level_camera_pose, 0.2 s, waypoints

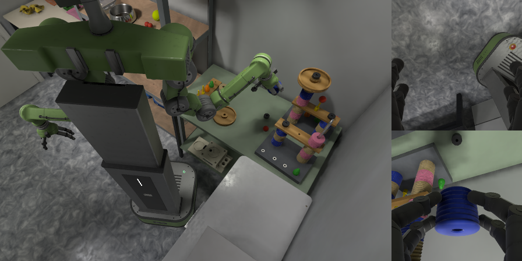R 359 899 830, 44 85 28, -53 -1 85, 31, tips 19 -26 144, 18 21 144, -18 35 146, -18 -35 146. L -791 1100 658, 0 100 0, 91 0 40, 126, tips 18 74 147, 18 -74 147, -18 -74 147, -18 74 147. Base. Camera 1942, -3 84 54, 100 3 0
R590725457544585528447499585031t500500500i500500500m500500500r500500500 L302775414500600500591500540126t500500500i500500500m500500500r500500500 B500500500

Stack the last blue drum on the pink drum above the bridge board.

R602712437545585527448500585030i500499500m500486497r500514497 L302775414500600500592500539126 B500500501
